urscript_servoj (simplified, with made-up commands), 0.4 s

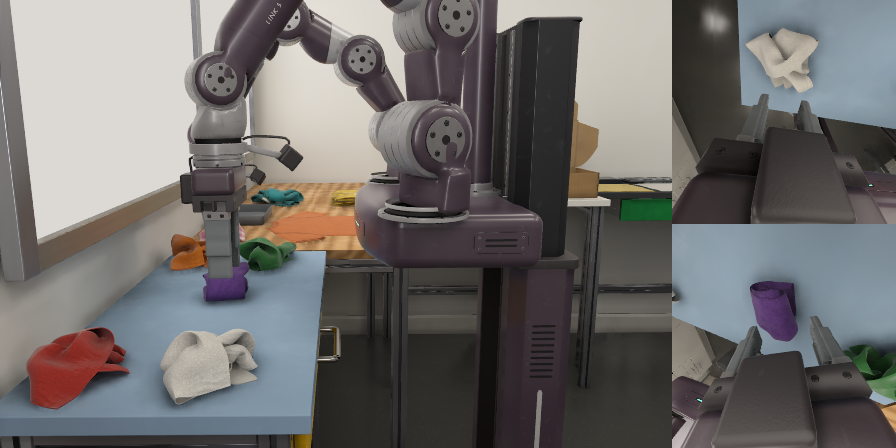R joints -7 30 19 102 31 39 -42, 408 -72 885, -15 31 -94, 37 -87 -34, 70. L joints 23 -5 38 111 0 36 -23, 328 300 952, 0 0 -100, 0 -100 0, 42. Torso joints 678. Base. Camera 183 993 1136, 0 -98 -19, -100 0 -1
right: servoj([-0.1270, 0.5263, 0.3296, 1.7868, 0.5350, 0.6844, -0.7256])
right: rq_move(65)
left: servoj([0.3962, -0.0896, 0.6654, 1.9325, 0.0048, 0.6343, -0.3989])
left: rq_move(140)
set_torso([0.678])
set_base([0.000, 0.000, 0.0000])

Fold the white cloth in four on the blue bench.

right: servoj([-0.3302, 0.4482, 0.2837, 1.8786, 0.1745, 0.5528, -0.1792])
left: servoj([0.3966, -0.0893, 0.6655, 1.9322, 0.0059, 0.6339, -0.4003])
set_base([0.000, 0.000, -0.0002])
